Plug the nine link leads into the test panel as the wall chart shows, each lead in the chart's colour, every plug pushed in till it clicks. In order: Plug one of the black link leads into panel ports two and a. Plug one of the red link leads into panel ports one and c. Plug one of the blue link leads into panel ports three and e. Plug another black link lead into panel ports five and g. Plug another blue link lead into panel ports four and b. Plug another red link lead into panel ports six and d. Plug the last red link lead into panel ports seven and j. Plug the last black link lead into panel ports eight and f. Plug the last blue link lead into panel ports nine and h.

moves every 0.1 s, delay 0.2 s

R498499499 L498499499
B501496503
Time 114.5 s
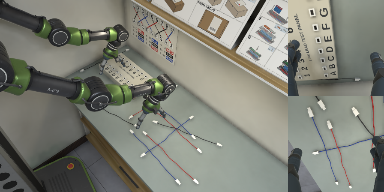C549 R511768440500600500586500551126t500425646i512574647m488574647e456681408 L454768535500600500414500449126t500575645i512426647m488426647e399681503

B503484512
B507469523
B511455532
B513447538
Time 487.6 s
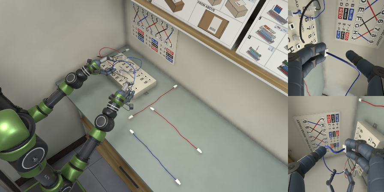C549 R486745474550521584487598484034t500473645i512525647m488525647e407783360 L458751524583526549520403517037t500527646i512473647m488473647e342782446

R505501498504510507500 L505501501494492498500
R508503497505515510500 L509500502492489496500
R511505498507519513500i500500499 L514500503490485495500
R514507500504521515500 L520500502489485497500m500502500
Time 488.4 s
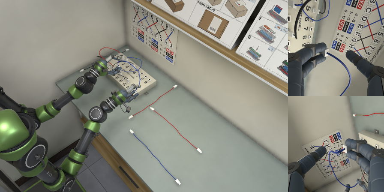C549 R493748473570528566462593501035t500473645i512525646m488526646e409782366 L465752526571530564507407537036t500527646i512474647m488474647e352780448

R510506512484500512500m500499500 L520504501494500514500
R509504514483496510500m500499500 L519505501495503515500
R508504515482493507500 L518506501496505515500
R507503516481490505500 L518508501497507515500
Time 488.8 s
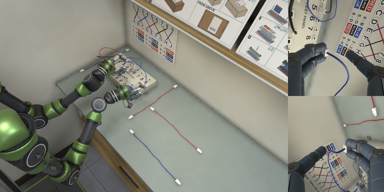C549 R498751476569547555448585493035t500473645i512526646m488526647e414780376 L473754527563544564515412545036t500527646i512474647m488474647e362776451

R505503515482487503500 L516508500498508515500
R503502513485487501500 L513508500498507513500
R502501510489488500500 L510508499499506511500
R500500506i500500501
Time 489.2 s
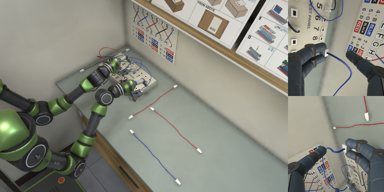C549 R500753481561562549444577471035t500473645i512526646m488525647e420777384 L479757528558557558533418547036t500527646i512474647m488474647e368773454

R499499503497496499500
Rm500501500 L500499500500501501500
Ri500499500 L499499500
Li500498500
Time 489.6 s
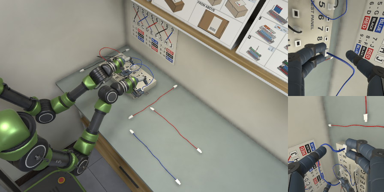C549 R501754484556567549447574458035t500473645i512526647m488525647e422775387 L482759528555563555543422546036t500527646i512474647m488474647e371771456

R500499499
hold
B501501500
Ri500498499 B502503500
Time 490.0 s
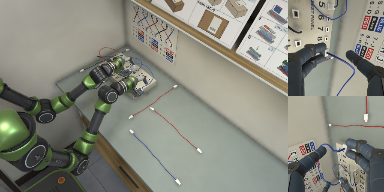C549 R501754484556567549448574458035t500473645i512526647m488525647e422775387 L482759528555563555543422546036t500527646i512474646m488474647e371771456

Lm500501499 B503504500
B504505500
Li500498501 B505506500
B506507500
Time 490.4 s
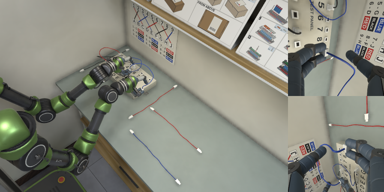C549 R501754485556567549448574458035t500473645i512525647m488525646e422775388 L482759529555563555543422546036t500527646i512474646m488474647e371771457

Rm500502501 B506508500
B506508500
Lm500502500 B507508500
B507508500
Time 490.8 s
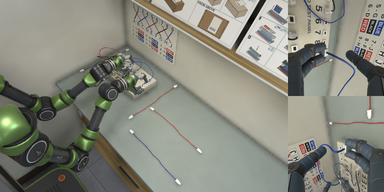C549 R501754489556567549448574458034t500473645i512525647m488525646e422775391 L482759533555563555543422546037t500527646i512473647m488473646e371771461

Li500499500 B507509500
B506508500
B506507500
B505506500
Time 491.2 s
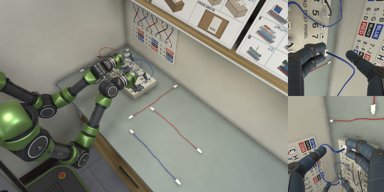C549 R500754493556567549448574458035t500473645i512525647m488525647e422775396 L481759537555563555543422546037t500527646i512473647m488473647e370771465

Rm500502500 B504506500
Li500499500m500502500 B503504500
B502503500
hold
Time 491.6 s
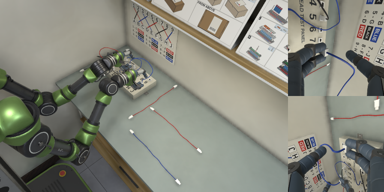C549 R500754497556567549448574458035t500473645i512525647m488525647e422775399 L481759541555563555543422546037t500527646i512474647m488474647e370771469

B501501500
Lm500502499 B501501500
B502502500
B503504500
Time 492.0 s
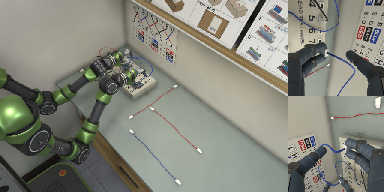C549 R500754498556567549448574458035t500473645i512525647m488525647e422775400 L481759542555563555543422546036t500527646i512474647m488474647e370771470

B504505500
Lm500501500 B505506500
Rm500502500 B505507500
B506508500
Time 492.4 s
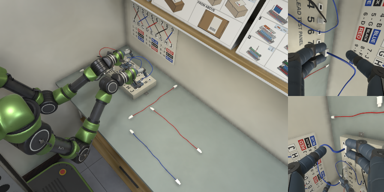C549 R500754499556567549448574458035t500473645i512525647m488525647e422775402 L481759543555563555543422546036t500527646i512474646m488475646e370771472

B506508500
B507508500
Rm500502501 Lm500501500 B506508500
B506508500
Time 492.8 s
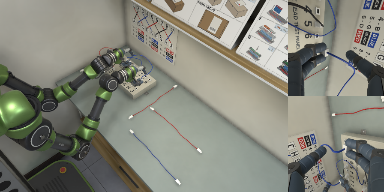C549 R500754503556567549448574458035t500473645i512525647m488525646e421775406 L481759547555563555543422546036t500527646i512474646m488474647e370771476

B506508500
B506507500
B506506500
Li500498501 B505506500
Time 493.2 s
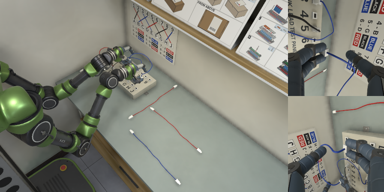C549 R499754507556567549448574458035t500473645i512526647m488525647e421775410 L480759551555563555543422546036t500527646i512474646m488474647e370771480

Ri500498500 B504505500
B502504500
Lm500501499
Li500499500 B501501500
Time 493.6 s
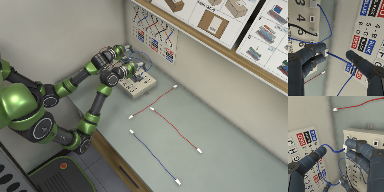C549 R499754511556567549448574458035t500473645i512526647m488525647e421775413 L480759555555563554543422546037t500527646i512473647m488474647e369771483

hold
Rm500502500 B502502500
Li500499500 B503504500
B504505500
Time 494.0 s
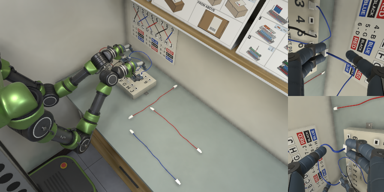C549 R499754511556567549448574458035t500473645i512526647m488526647e421775414 L480759555555563555543422546037t500527646i512474647m488474646e369771484

B505506500
B505507500
B506508500
Ri500497499m500501500 B506508500
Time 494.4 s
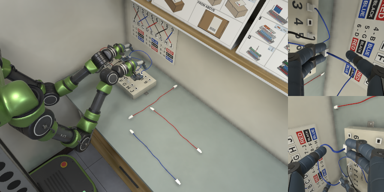C549 R499754514556567549448574458035t500473645i512526647m488526647e421775416 L480759558555563555543422546037t500527646i512474647m488474646e369771486

B507508500
Lm500502500 B506508500
Ri500498499 B506508500
B506507500
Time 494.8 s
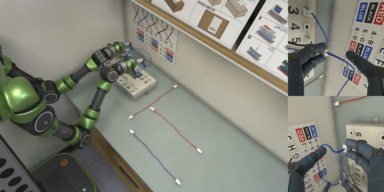C549 R499754518556567549448574458035t500473645i512525647m488525646e420775421 L480759562555563555543422546037t500527646i512474647m488474646e369771490

B505506500
Rm500502501 Lm500501500 B504505500
Li500499500 B503504500
hold
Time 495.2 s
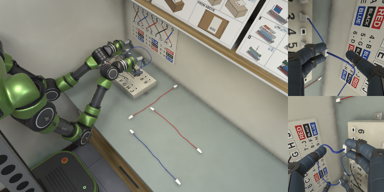C549 R499754522556567549448574458035t500473645i512525646m488525646e420775425 L480759566555563554543422546036t500527646i512474647m488474646e369771494

hold
hold
L499507500
L499516502501500500500
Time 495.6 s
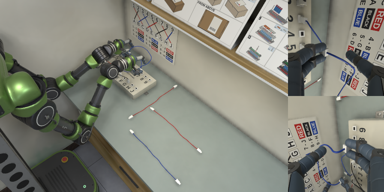C549 R498754523556567549448574458035t500473645i512525646m488525647e420775426 L479759567555563554543422546036t500527646i512474647m488474647e369771495

Ri500499500 L499524504501500499500
L500526505
L499526505501500499500
L499526505
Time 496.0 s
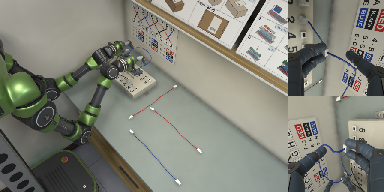C549 R499754523556567549448574458035t500473645i512525646m488525647e420775426 L480763568555563555543422545036t500527646i512474647m488474647e367772495

Ri500498500 L499526504502500499500
L499525504
L499521502
Rm500502500 L499515501
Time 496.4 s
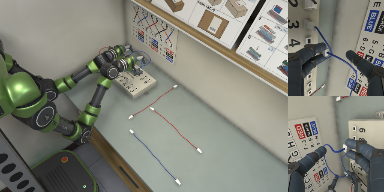C549 R499754523556567549448574458035t500473645i512526647m488525647e420775426 L480772570556562556543421544036t500527646i512474647m488474647e365773495

L499509500
hold
L500502500
hold
